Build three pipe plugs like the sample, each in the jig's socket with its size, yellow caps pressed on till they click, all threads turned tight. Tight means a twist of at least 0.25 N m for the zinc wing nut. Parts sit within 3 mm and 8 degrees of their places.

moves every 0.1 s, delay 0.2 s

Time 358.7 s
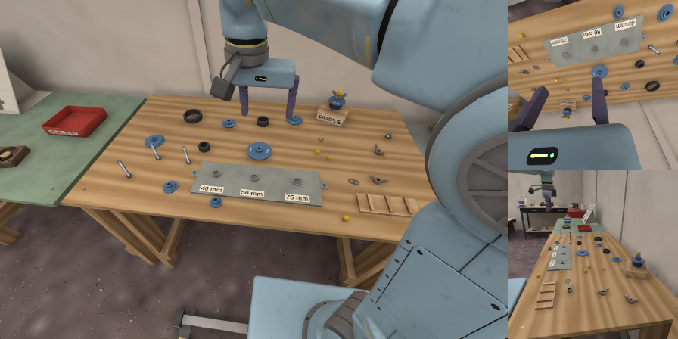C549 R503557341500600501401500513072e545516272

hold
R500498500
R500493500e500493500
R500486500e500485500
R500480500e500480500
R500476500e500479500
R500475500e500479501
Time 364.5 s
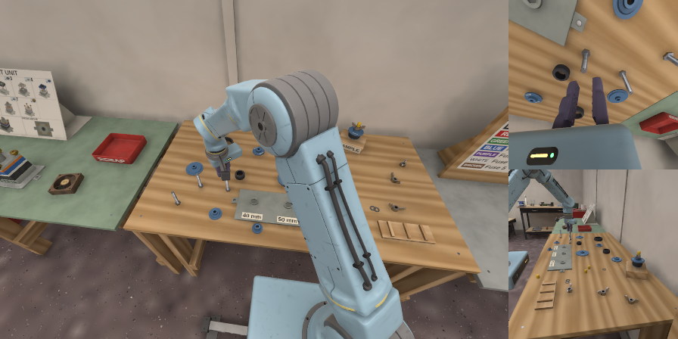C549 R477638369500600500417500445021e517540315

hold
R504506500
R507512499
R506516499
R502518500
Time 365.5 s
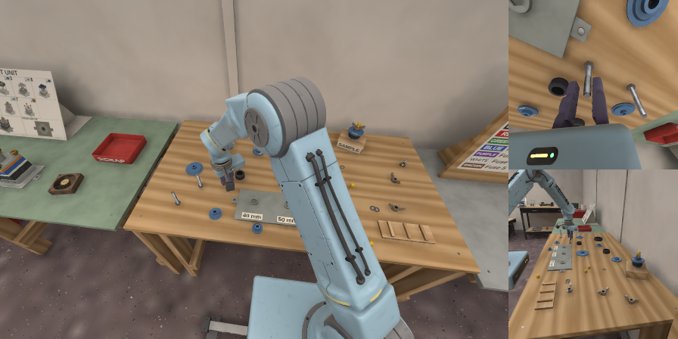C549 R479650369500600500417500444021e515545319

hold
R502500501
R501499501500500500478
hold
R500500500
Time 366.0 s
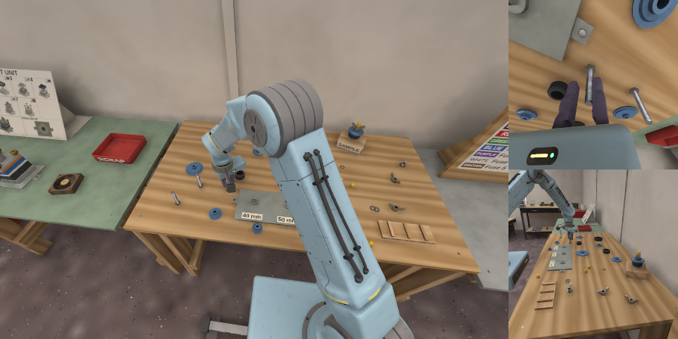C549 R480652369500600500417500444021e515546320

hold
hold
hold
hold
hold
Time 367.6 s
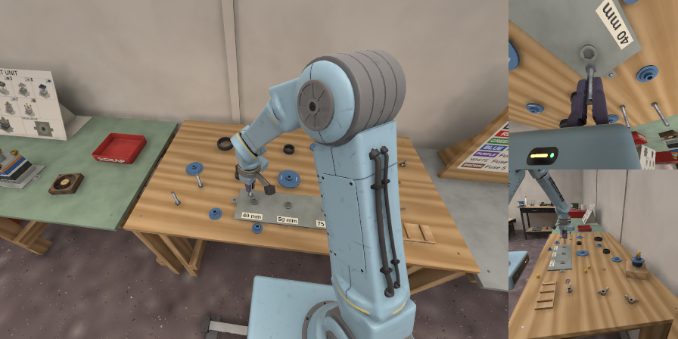C549 R502644357499600500441500419008e533532311

hold
R501501499496500496500
R503501498491500493500
R505503497484499488500e485515516
R507504496479499484500
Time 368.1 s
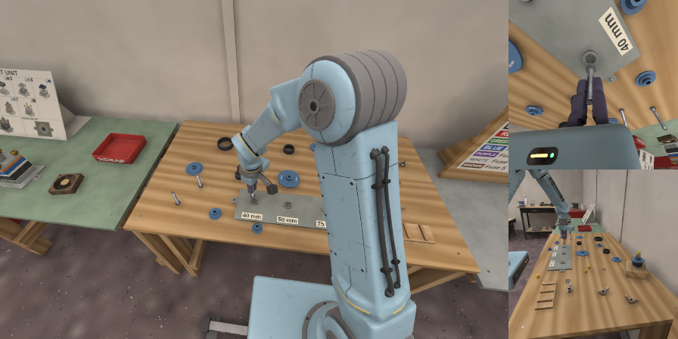C549 R503644356503600495442498418008e533532312

R505505496479499485500
R505505496483500488500
R504506498490500492500
R501507499
R500506500
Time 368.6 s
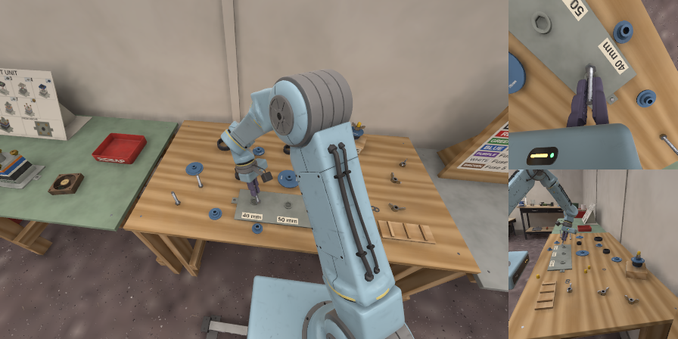C549 R507646354526590464441486421008e525543322

R500505500
R500506500
R500506500
R500504500
hold
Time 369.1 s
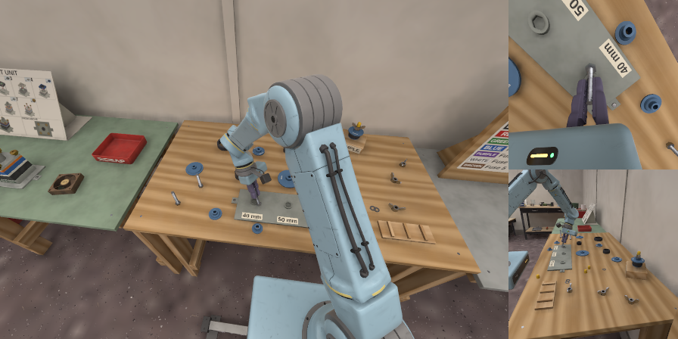C549 R507650354528589463441485421007e523546325

hold
hold
hold
R500500500500500500512
hold
hold
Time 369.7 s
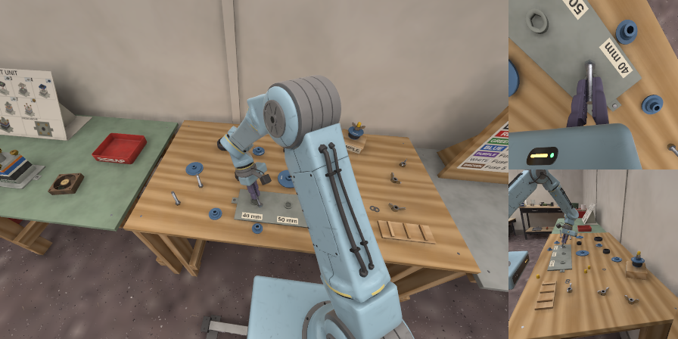C549 R507650354528589463441485421008e523546325

hold
R500498499
R499493498
R498489495502504500509
R498488489507514501500
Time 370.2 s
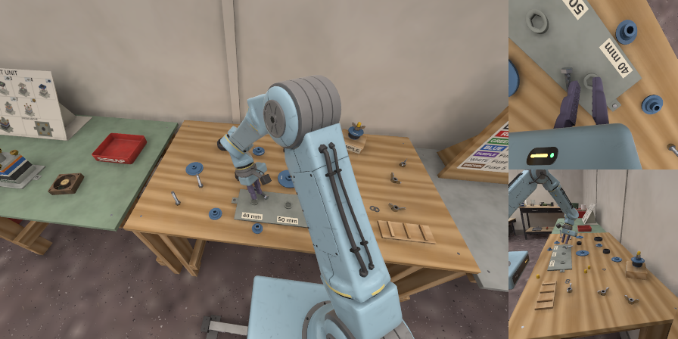C549 R507650354528589463441485421020e523546324

R499493482511524501500
R499501476515532501500
R498508473517536501500
R498509473517537501500
R499508475517536501500
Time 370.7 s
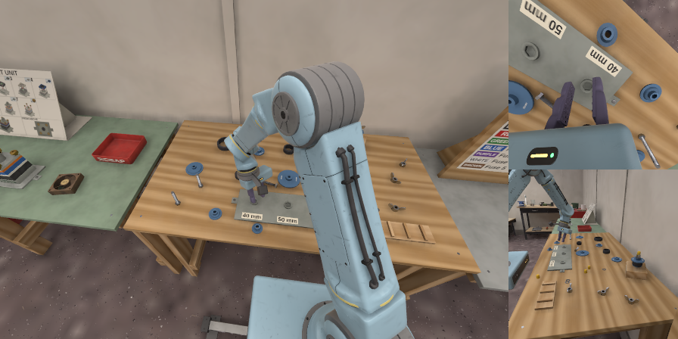C549 R506647345513595473414497449029e526535312

R500508476516535501500
R500506480514530502500
R500504488509520501500
R500503493505511500500
R500501497502504500500
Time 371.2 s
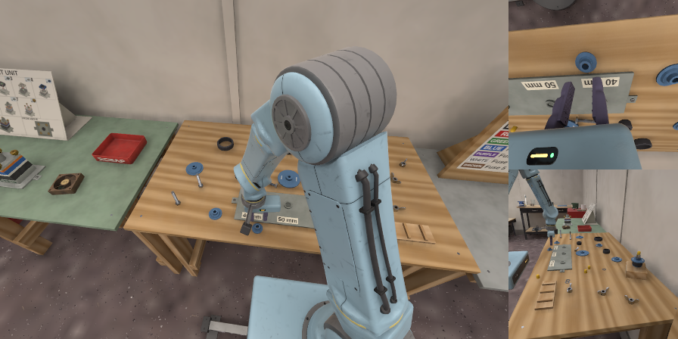C549 R505651333500600497400500507029e523528299

hold
R500500500500500500500
hold
R500503500
R500510500
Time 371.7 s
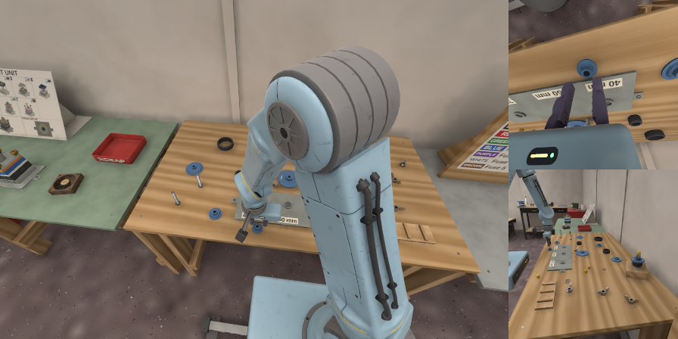C549 R505652332500600500401500514029e522528298

R499515500
R499517500
R501513500
R503506500
R503501500
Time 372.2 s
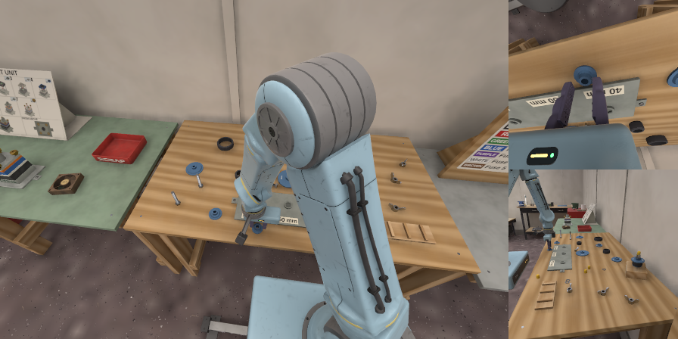C549 R505657332500600500401500514029e519531302

hold
R500500500
R500499499500500500471
hold
R500500500
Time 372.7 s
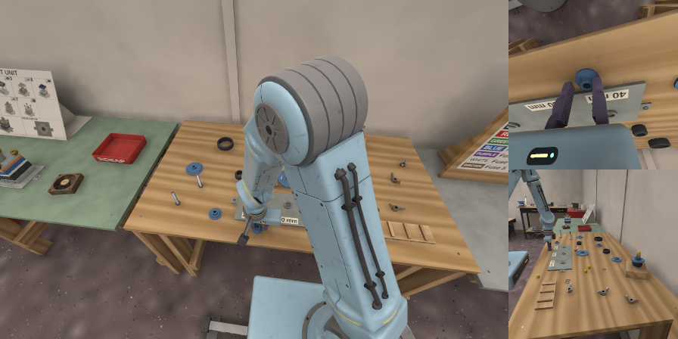C549 R506659332500600500401500514029e519532304

hold
hold
hold
hold
hold
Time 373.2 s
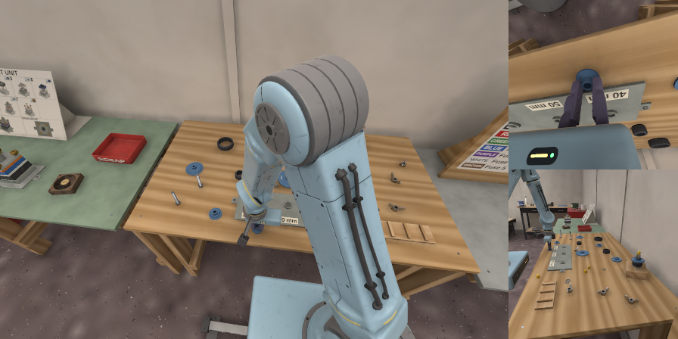C549 R506659331500600500401500514016e519532304

R500492500
R500482501
R500470502500499500500
R499461506500496500500
R497462520500486500500
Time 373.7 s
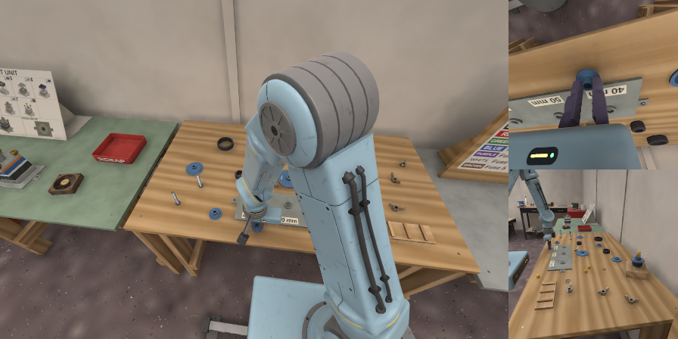C549 R506655332500600500401500514015e521530301

R495468537500476500500
R494476548500470500500
R494482549500468500500
R496488539500475500500
R497492525500484501500
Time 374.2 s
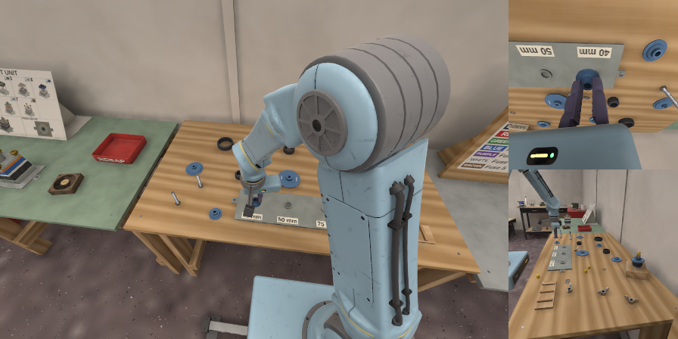C549 R504636348500600500403500476015e530526299

R498496511501492501500
hold
R500501500500500500500
hold
R500501499
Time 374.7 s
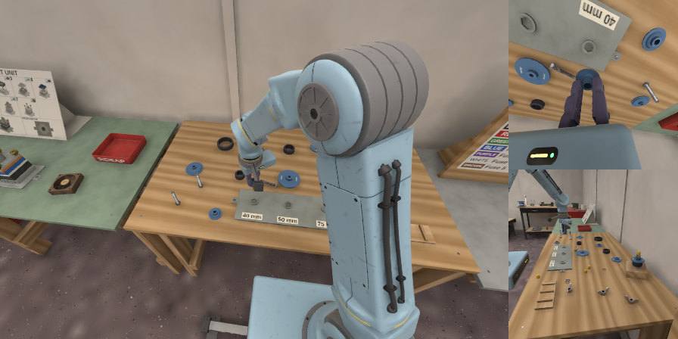C549 R503633358500600500410500455015e531528303

R498504495
R495508488
R489515477
R484522467
R481527460
R481528458
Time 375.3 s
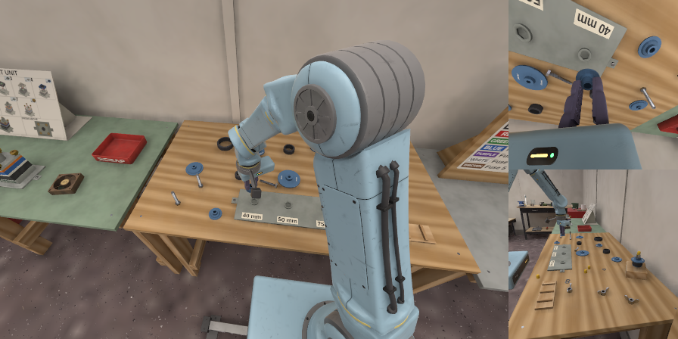C549 R500637352500600500410500456015e529528302

R483529461
R485529467
R491524480
R497518492
R500511499
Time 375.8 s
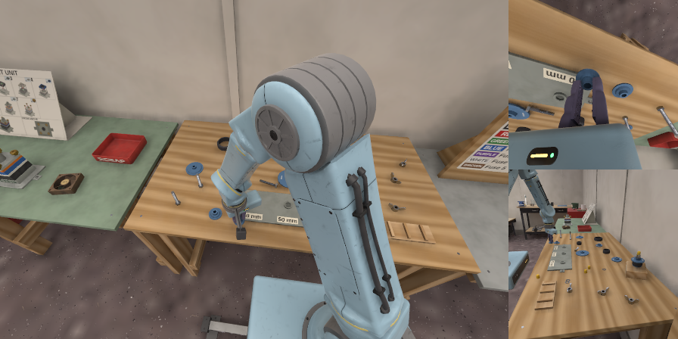C549 R490654331500600500410500456015e516532300

R500508500
R500505500
R500503500
hold
hold
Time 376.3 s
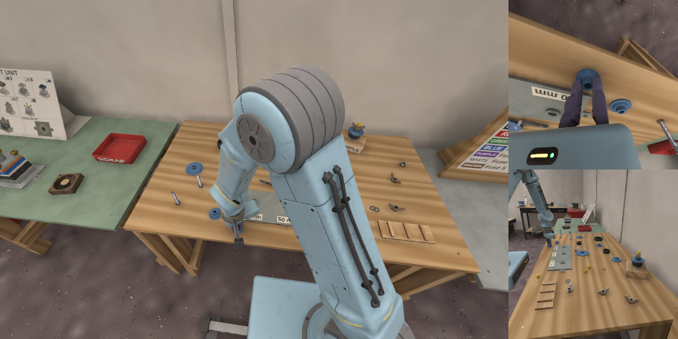C549 R490659330500600500410500456015e514534303

R500501500500500499513
hold
hold
hold
R499496500
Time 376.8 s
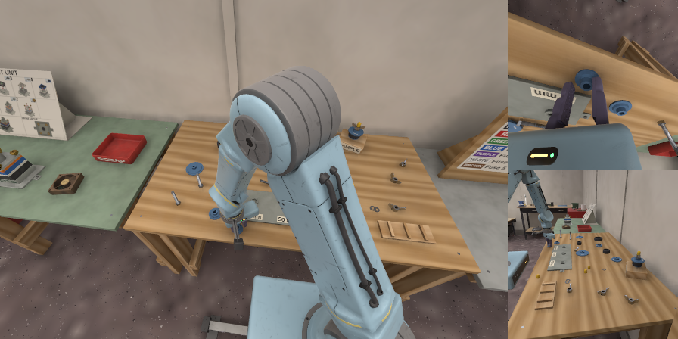C549 R489659330501600500410501456029e513535303

R498490499
R503485507497497497500
R512483522491490491500e508501508
R520485535486485487500e504510521
R524489541483483484500
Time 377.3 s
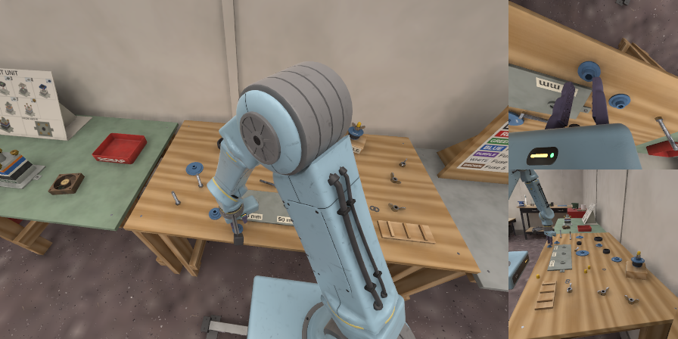C549 R492653334507600495414503450029e516533303

R527492544482482482500
R528494546482481482500
R529493547482480481500
R530493549481480481500
R529495550481480480500
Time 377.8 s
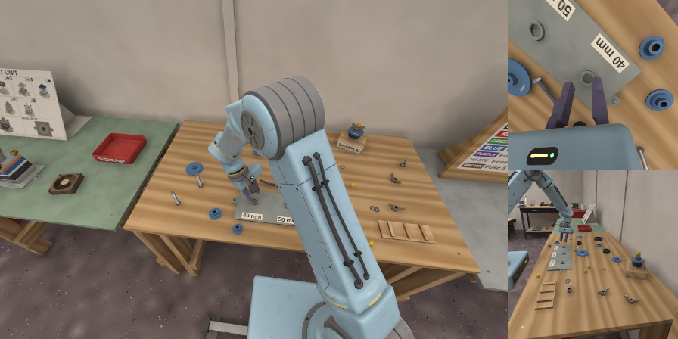C549 R505648355539588474434507425029e514543317

R522502537486485485500
R512511520492491492500
R505512507497496497500
hold
hold
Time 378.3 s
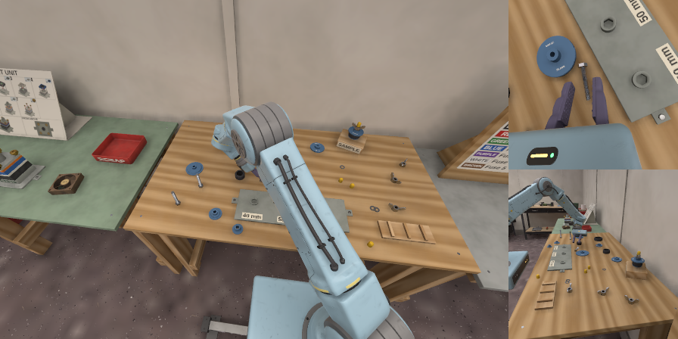C549 R516650373567567468457500410029e508564332

hold
R503507502
R505513503500499500500
R506516503
R504516501
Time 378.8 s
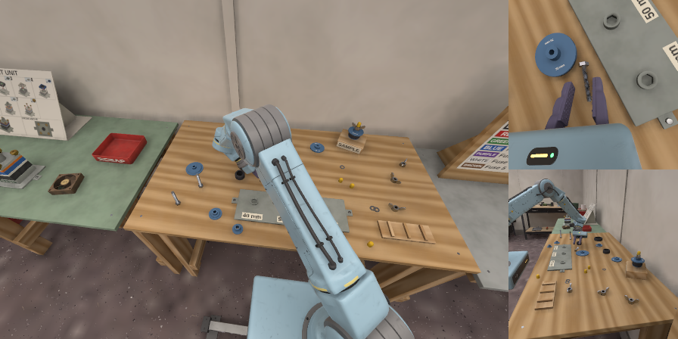C549 R517652374567567468457500409029e508565332

R502515501
R501512501
R501507502
R502502504500499500471
R502500504
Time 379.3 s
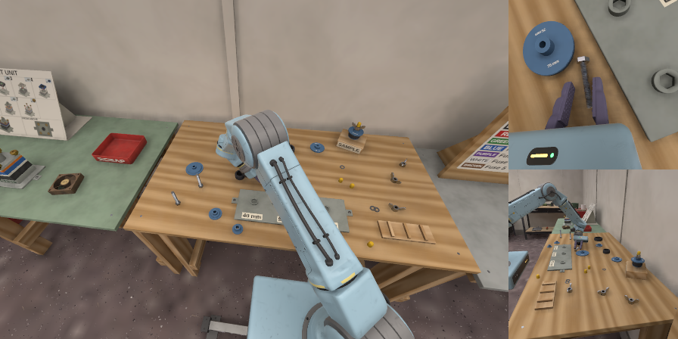C549 R518659375568567469458500409028e508570336

hold
hold
hold
R500492500
R499482500501501501500
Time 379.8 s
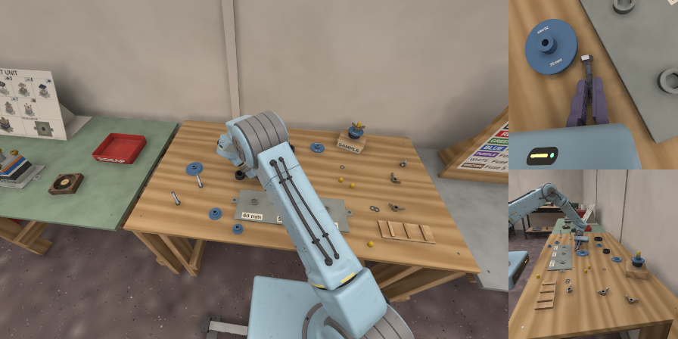C549 R519659376568567469459500409008e508570336

R498472498505502504500
R497467494509504508500
R494474489515508515500
R491486486521511520500
R490494486523511522500
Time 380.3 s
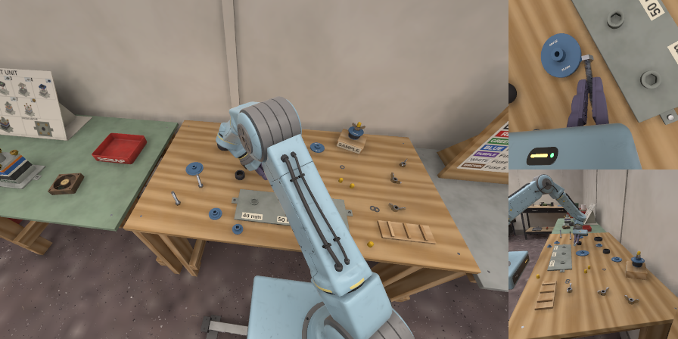C549 R517646373556579475453507412008e514554328

R489498486522511522500
R490499487521510521500
R491498488521510521500
R491498489520510520500
R492498490520510519500
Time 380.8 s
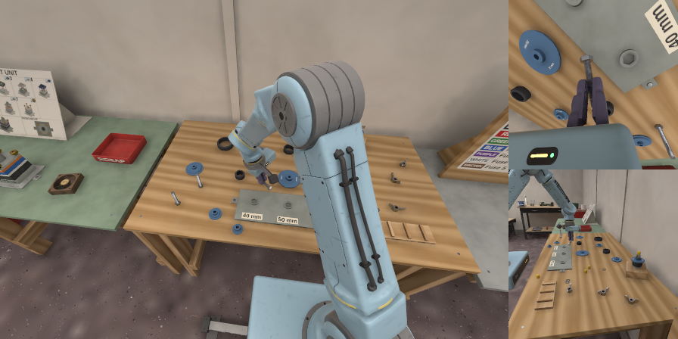C549 R512645366518598506432516429007e527535313

R492498490519509519500
R493497490518508518500
R493497492518508516500
R493497491518508516500
R493497491517508516500
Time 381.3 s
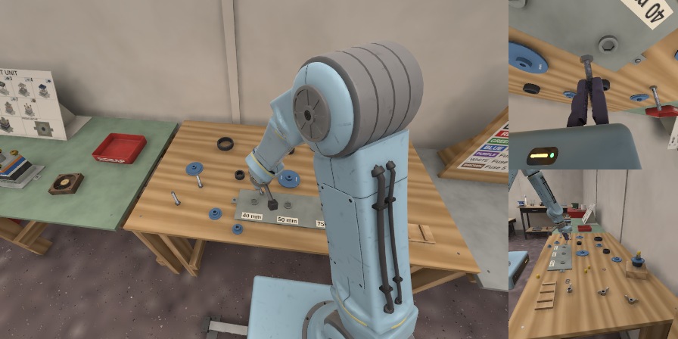C549 R508644361490593536417512446008e529528302

R495496492516508516500
R496499493514506513500
R497503495510504509500
R498504498506502506500
R499502499
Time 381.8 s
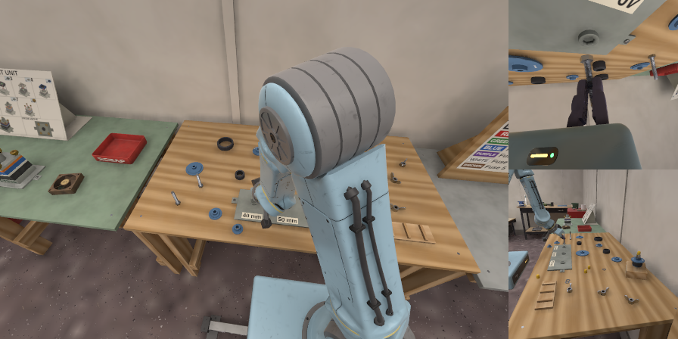C549 R505643356474572564408501460007e519529297

hold
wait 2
R499501500
R498503500
R498505499
R499506499
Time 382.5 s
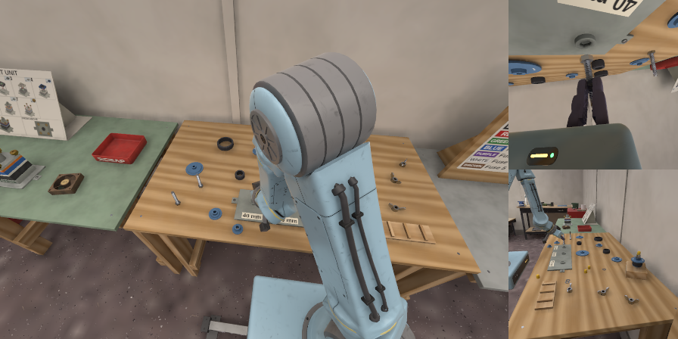C549 R504644356472570565408500461008e517530298

R500506500
R500505500
R500504500
R500504500
R500504500
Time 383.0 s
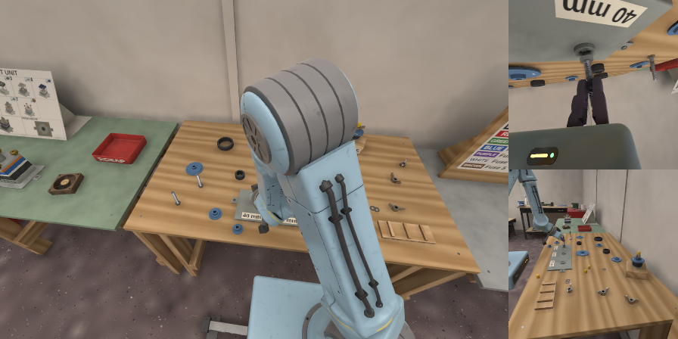C549 R504647355472571565408500461008e515532301

R500504500
R501504500
R500504500
R500503500
hold
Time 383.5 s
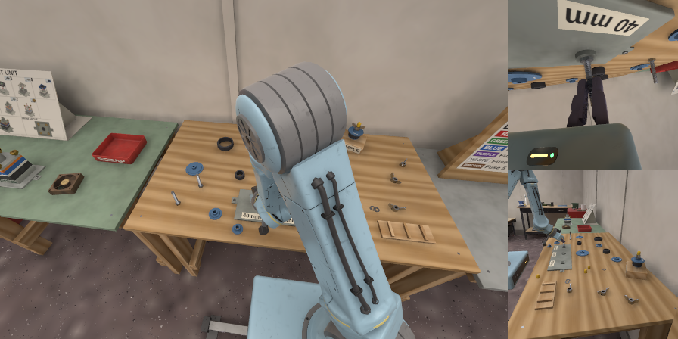C549 R504649355472571565408500461007e514534303

R500500500
hold
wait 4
R500500500500500500513
hold
hold
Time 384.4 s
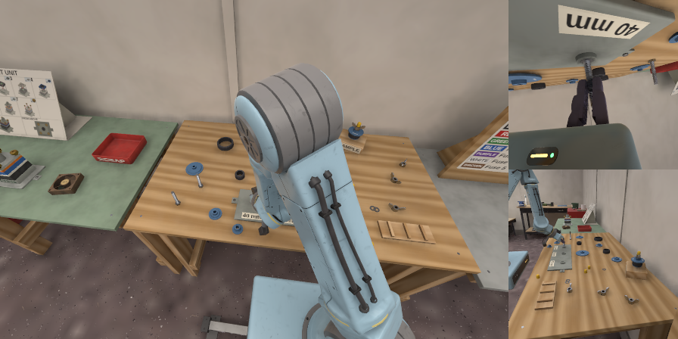C549 R504650355472571565408500461008e514534303

hold
R500499500
R499495500
R498488499
R498477498
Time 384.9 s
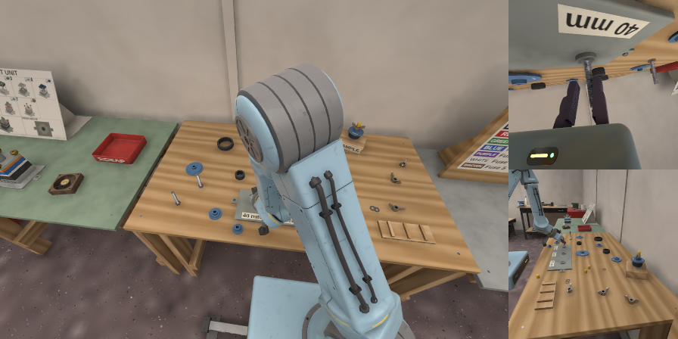C549 R504649355472571565408500461021e514534302

R497471496498500499509
R493480489490500496500
R488494481483500493500
R485502475480499491500
R483509471477499490500
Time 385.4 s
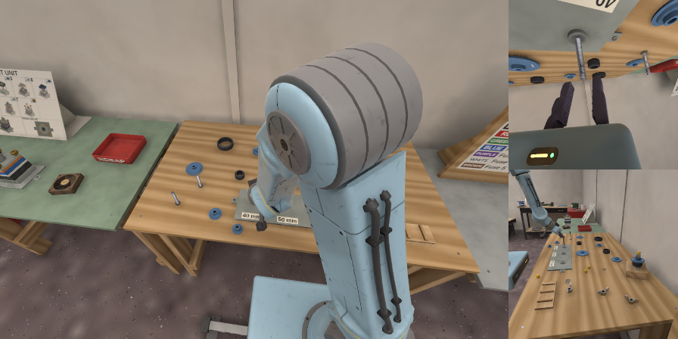C549 R501639352475578558408500461030e522526291

R482514469475500489500
R481517468474500488500
R480519465472500488500
R484519472477500490500
R491518484486500494500
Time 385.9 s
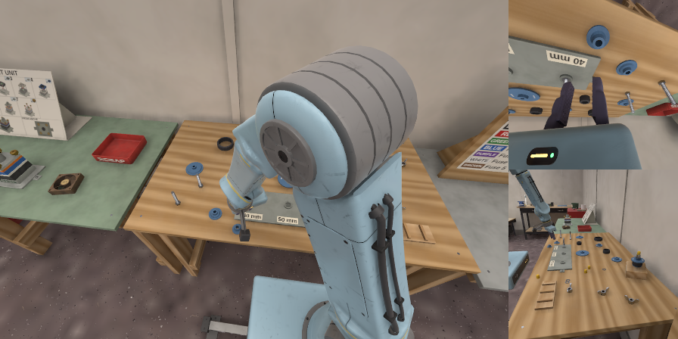C549 R492645336493598518408500461030e520525289

R497513494494500498500
hold
R500502500
hold
hold
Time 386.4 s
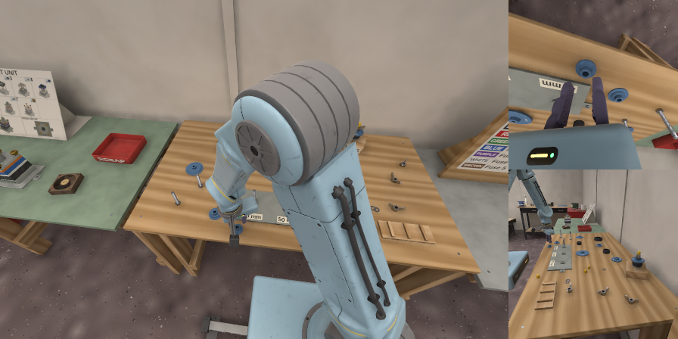C549 R488652329500600500408500461030e514531296

R501507501
R501513501
R500516501
R500514500
R502509500
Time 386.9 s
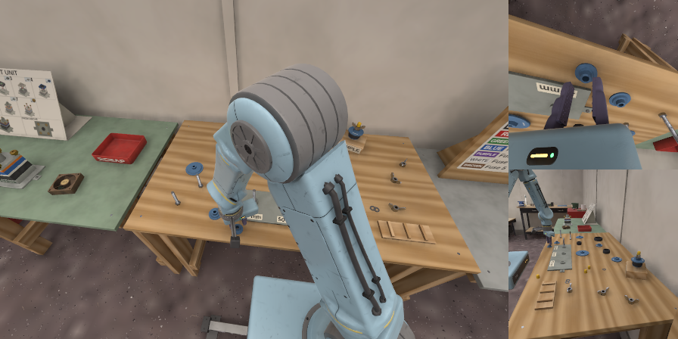C549 R489656330500600500408500461030e513532298

R503503501
hold
R501500501
R500500500500500500470
R500500500
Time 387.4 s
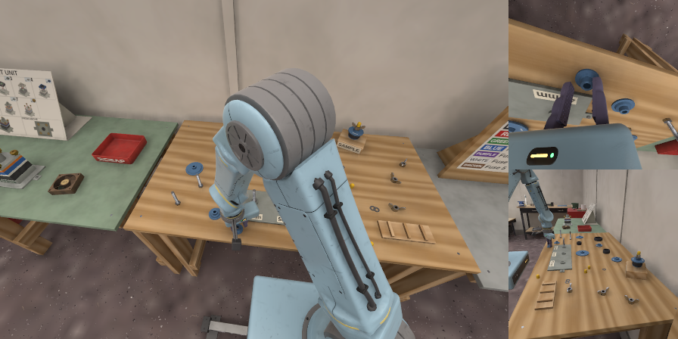C549 R489659330500600500408500461030e511535301

hold
hold
hold
hold
hold
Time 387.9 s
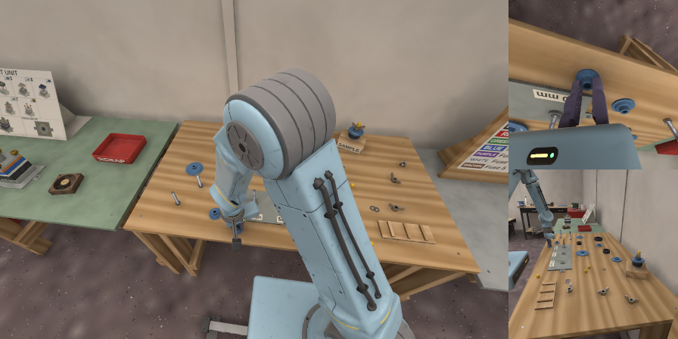C549 R489659330500600500408500461016e511535301

hold
R501491501
R502481505500499500500
R506471519500498500500
R510465534500498500500
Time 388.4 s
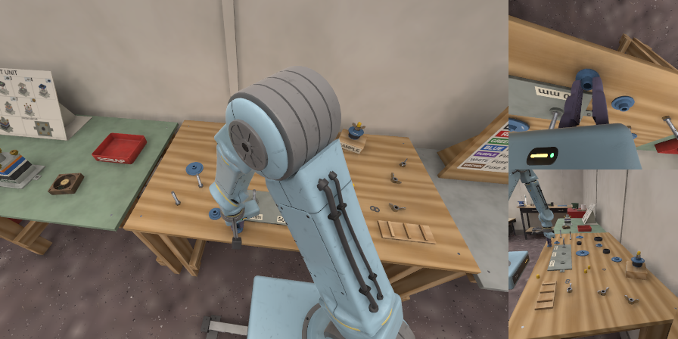C549 R490656330500600500408500461015e512534300

R513462542500497500500
R513464540500497500500
R510473531500498500500
R506484520
R503493509500499500500
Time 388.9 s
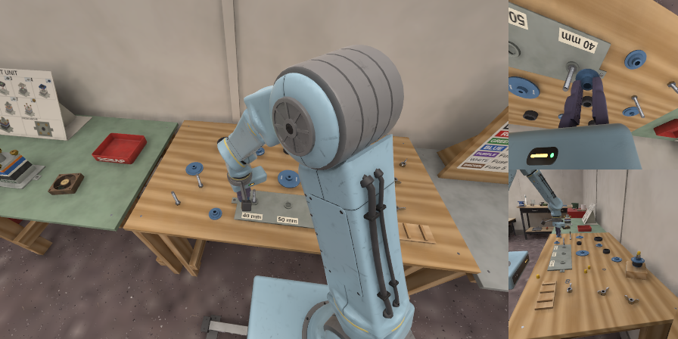C549 R496636350500600500410500456015e525528299

R501498503
hold
hold
R506502503
R512503505
R515505506
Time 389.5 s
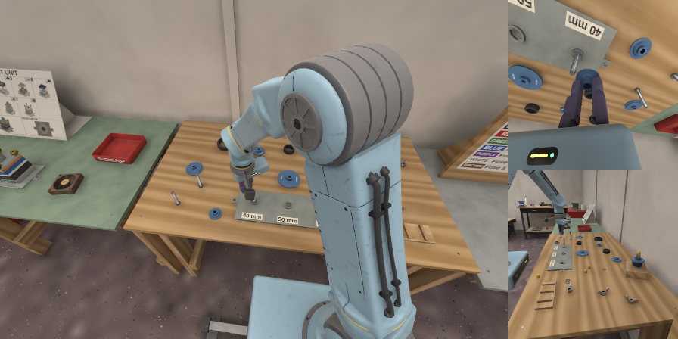C549 R497634352500600500410500455015e526528300

R513507506
R509508504
R503508502
R500508500
R500509500
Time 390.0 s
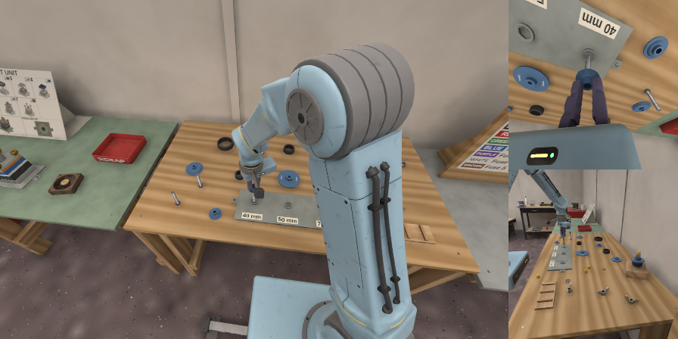C549 R504638355500600500410500455015e527529303

R500511500
R500512500
R500512500
R500513500
R500513500
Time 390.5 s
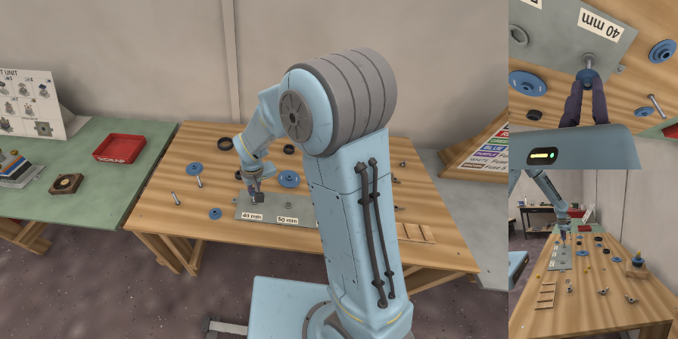C549 R504644355500600500410500456015e526531306

R500513500
R500513500
R500513500
R500512500
R500512500
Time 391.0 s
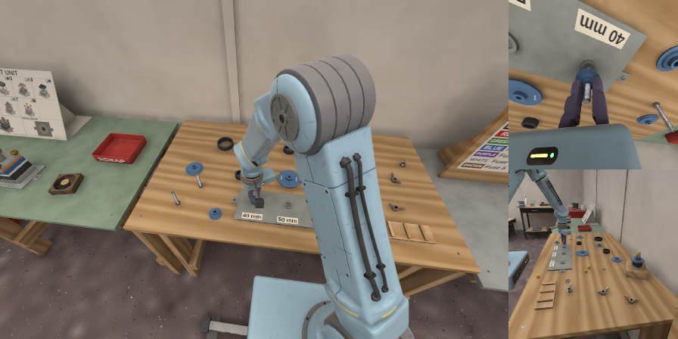C549 R504651355500600500410500455015e524535311

R500509500
R500505500
hold
hold
R500501500500500500513
